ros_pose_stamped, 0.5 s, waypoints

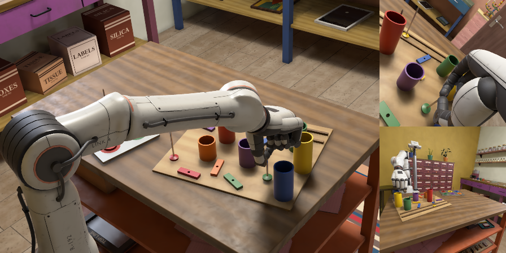R 588 -115 80, 8 -1 -100, 100 -2 8, 0, tips 24 56 154, 26 76 156, 10 62 93, -13 57 83, -30 57 75. Base. Camera -312 -599 902, 64 51 -57, 57 -82 -10
pose: {position: {x: 0.5875, y: -0.1148, z: 0.0803}, orientation: {x: 0.712, y: 0.701, z: 0.025, w: 0.029}}
gripper: {position: 0.0000}
thumb: {thumb_x: 0.0244, thumb_y: 0.0559, thumb_z: 0.1536}
index: {index_x: 0.0264, index_y: 0.0760, index_z: 0.1560}
middle: {middle_x: 0.0095, middle_y: 0.0618, middle_z: 0.0931}
ring: {ring_x: -0.0134, ring_y: 0.0575, ring_z: 0.0831}
little: {little_x: -0.0302, little_y: 0.0573, little_z: 0.0753}
base: {forward: 0.0000, left: 0.0000, turn_left: 0.000}

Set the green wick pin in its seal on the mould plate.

pose: {position: {x: 0.5873, y: -0.0754, z: 0.1509}, orientation: {x: 0.712, y: 0.701, z: 0.025, w: 0.029}}
thumb: {thumb_x: 0.0253, thumb_y: 0.0604, thumb_z: 0.1521}
index: {index_x: 0.0274, index_y: 0.0715, index_z: 0.1540}
middle: {middle_x: 0.0096, middle_y: 0.0633, middle_z: 0.0894}
ring: {ring_x: -0.0143, ring_y: 0.0599, ring_z: 0.0799}
little: {little_x: -0.0306, little_y: 0.0590, little_z: 0.0718}
base: {forward: -0.0001, left: 0.0001, turn_left: 0.000}
